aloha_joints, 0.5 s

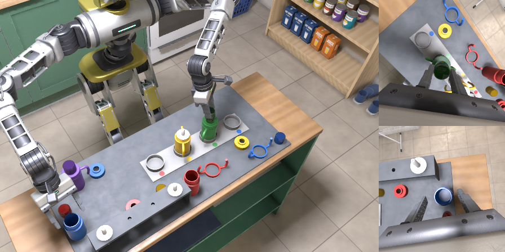R joints 100 65 -106 67 -80 58 -6, 574 -480 134, 45 6 -89, 13 -99 -1, 74. L joints 122 17 -124 91 -73 71 101, 503 102 170, 21 16 -97, 61 -79 0, 38. Torso joints 390. Base. Camera 1141 -494 1185, -48 38 -79, 58 81 4
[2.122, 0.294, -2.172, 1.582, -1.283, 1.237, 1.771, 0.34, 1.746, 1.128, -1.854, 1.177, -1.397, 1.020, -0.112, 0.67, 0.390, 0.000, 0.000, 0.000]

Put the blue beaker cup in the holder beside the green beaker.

[2.139, 0.246, -2.225, 1.652, -1.397, 1.193, 1.905, 0.25, 1.745, 1.128, -1.854, 1.176, -1.397, 1.020, -0.112, 0.67, 0.390, 0.000, 0.000, 0.000]
